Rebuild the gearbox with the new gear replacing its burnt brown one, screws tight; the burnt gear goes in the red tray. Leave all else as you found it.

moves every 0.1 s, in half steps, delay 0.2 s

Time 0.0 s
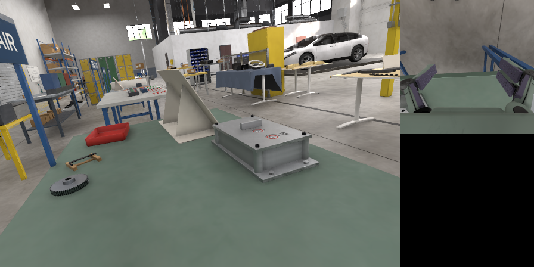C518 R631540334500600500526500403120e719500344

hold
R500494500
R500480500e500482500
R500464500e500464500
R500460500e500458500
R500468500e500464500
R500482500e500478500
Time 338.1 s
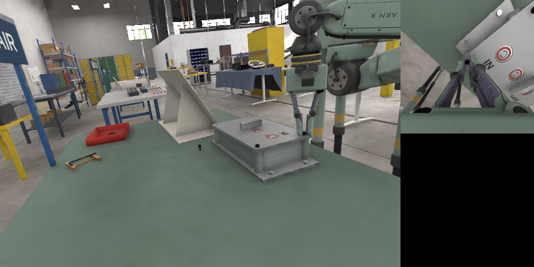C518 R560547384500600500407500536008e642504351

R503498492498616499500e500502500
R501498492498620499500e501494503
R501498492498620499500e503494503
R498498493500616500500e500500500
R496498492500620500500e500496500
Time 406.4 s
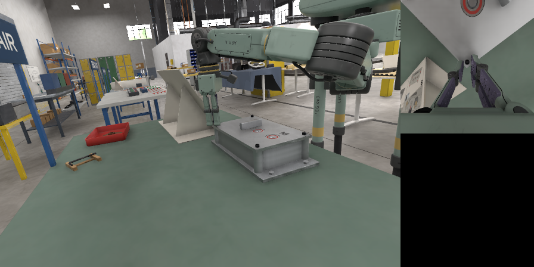C518 R506547430500600500461500408018e566505365

hold
R501500498500450500500e508478501
R499500496500400500500
R500500494500384500500
R500500494500382500500
R502500494500382500500
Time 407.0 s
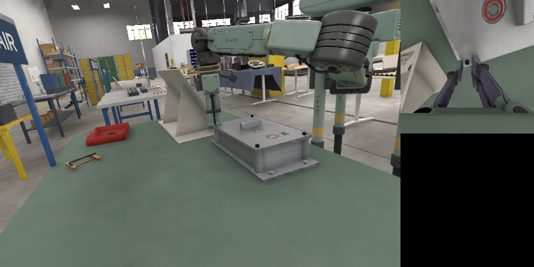C518 R506547429500600500497500400018e568501365

R504500495500382500500e513484498
R506500496500382500500e511490498
R506500496500382500500e506502496
R507498498500380500500e505496497
R506500500500382500500e504504495
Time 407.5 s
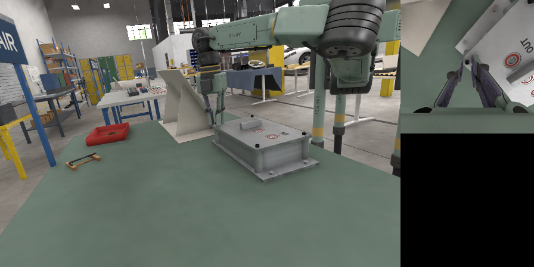C518 R507547428500600499593500464018e571494365

R506500502500382500500e504496499
R506500502500382500500e503502499
R505500504500382500500e504496499
R504500506500384500500e498502499
R503500505500384500500e498500499
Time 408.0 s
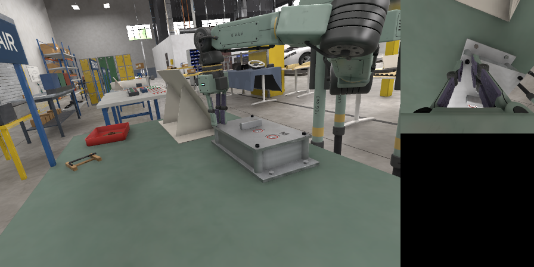C518 R509547428500600500572500569018e572494365

R500500506500382500500e496504501
R500500506500382500500e496506501
R500500506500380500500e495504503
R498500506500380500500e497498503
R496500505500380500500e497498503
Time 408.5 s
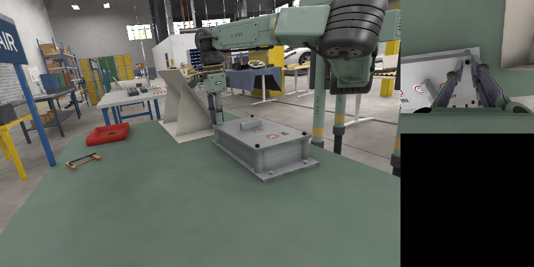C518 R509547430500600500481500598018e572494365

R494500504500382500500e495500503
R495500503500384500500e495500503
R493500502500382500500
R493500502500388500482e504480508
R496498501500430500500
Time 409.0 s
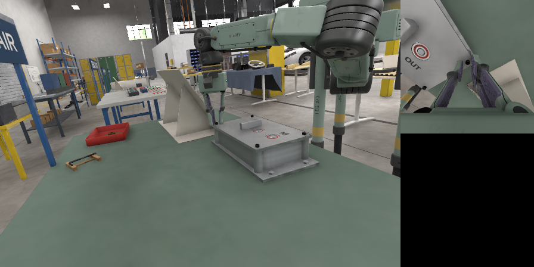C518 R508547431500600500401500514018e571494366

hold
R500500500
hold
hold
R502500501500508500500
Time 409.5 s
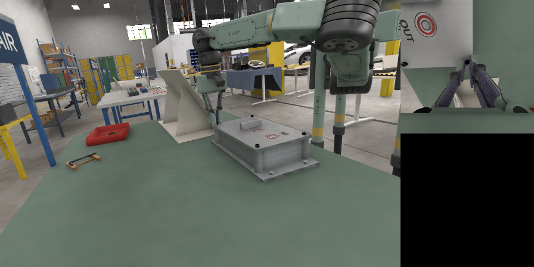C518 R507547431500600500404500472009e571491367

R504500499500550500500e494526492
R506500500500594500500
R507500498500614500500
R508500496500618500500
R506500496500620500500
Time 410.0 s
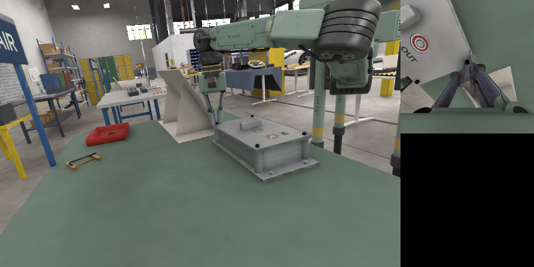C518 R508547431500600500402500519008e570496366

R506500496501618498500
R504500493500620500500e499512496
R503500492500618500500e506500496
R501500492500616500500e507492498
R501500492498620499500e501504498
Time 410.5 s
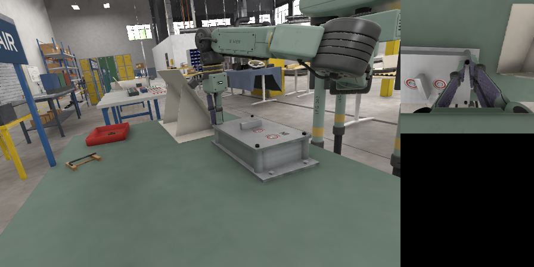C518 R509547430500600500465500594008e568504364

R498500493498618499500e502494501
R496500492500620500500
R496500494500620500500e502496501
R495500496500618500500e499494502
R494500498497620501500e497498503
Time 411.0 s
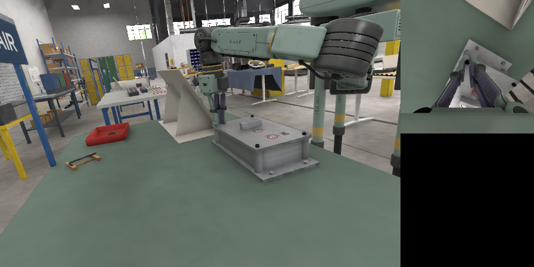C518 R509547428500600501577499564008e569504363

R494500498499620502500e497498503
R494500500500620500500e495504503
R493500502500616500500e497496503
R495500503500618500500
R496500505499618502500e494500504
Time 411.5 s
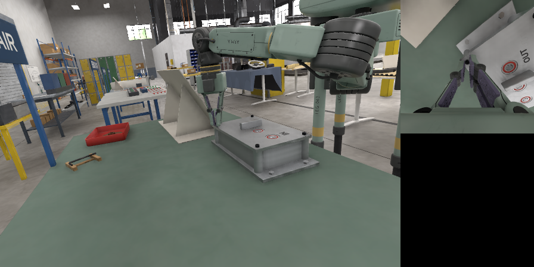C518 R507547428500600500591500458008e568504364

R498498506499620502500e499492504
R498498506500620500500e497498503
R500498506500620500500e497496503
R500498506500610500510
R501498503500568500500
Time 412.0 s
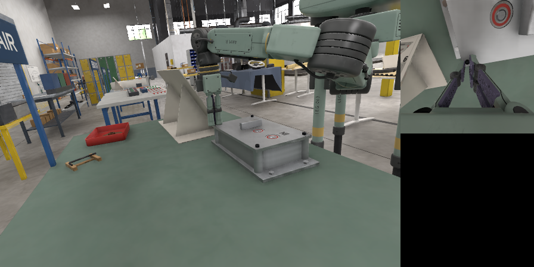C518 R506547429500600500502500400008e567503365

R502500501500524500500
hold
R500500500500500500500
hold
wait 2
R501500498500450500500
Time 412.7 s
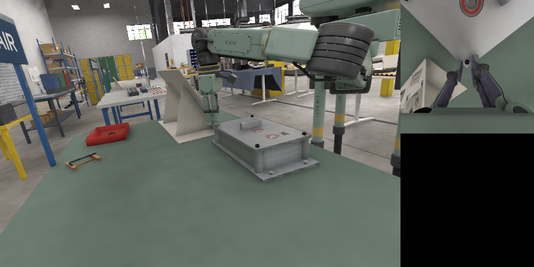C518 R506547430500600500461500408018e566505365

R499500496500400500500
R500500494500382500500e518458504
R500500494500382500500
R502500494500382500500
R504500495500380500500e511484499
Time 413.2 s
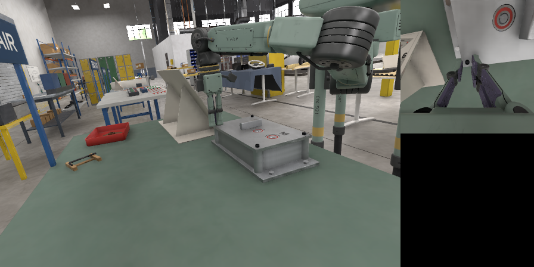C518 R506547429500600500530500404018e568499365

R506500496500380500500e509492497
R505500497502384501500e504506495
R507498498500380500500e505498497
R507500498500380500500e503504497
R506500500500382500500e505496497
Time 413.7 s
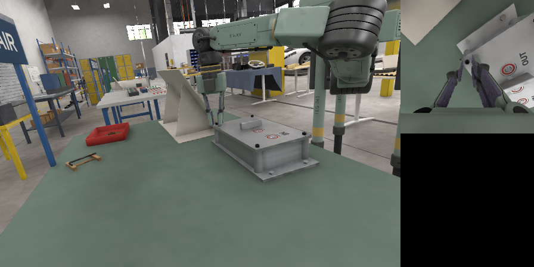C518 R507547428500600500599500486018e571495365

R506500502500382500500e504494499
R505500504500382500500e502496501
R504500506500382500500e499508497
R502500507500382500500e499496502
R502500507500384500500e497500501
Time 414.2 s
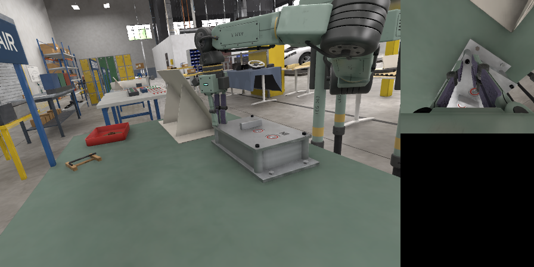C518 R509547428500600500555500584018e573494365

R500500506500382500500e497500501
R498500506500380500500e493506502
R496500505500382500500e497498503
R496500505500382500500e495502503
R496500505500380500500e493506502
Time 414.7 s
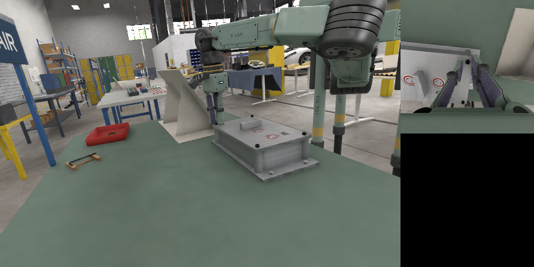C518 R509547430500600500449500586018e572494365

R494500504500382500500e496504501
R493500502500380500500
R494500500500390500481
R496498499500432500500e506480506
R498500499502478501500
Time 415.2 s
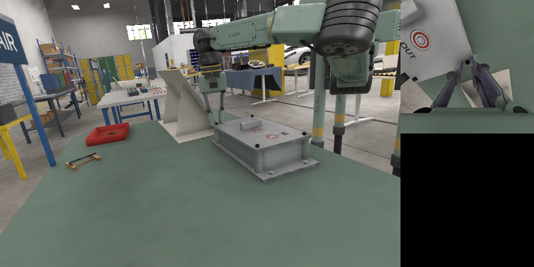C518 R508547431500600500400500502018e571493366

hold
R502500501500500500500
hold
R502500501500508500500
R504500501500546500500
